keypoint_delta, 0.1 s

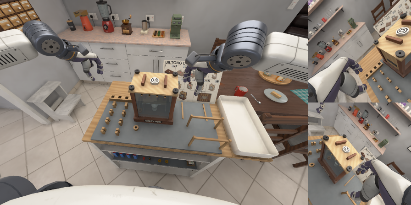R 149 305 348, 0 100 0, -24 0 97, 65, tips 15 7 125, 24 87 125, 7 86 126, -10 40 66, -21 39 60. L -273 329 452, 0 100 0, -28 0 -96, 39, tips 15 -20 124, 23 -74 125, 6 -74 125, -10 -40 66, -21 -39 59. Base. Head 6 50. Camera 693, 0 76 65, 100 0 0

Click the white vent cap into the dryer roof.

done
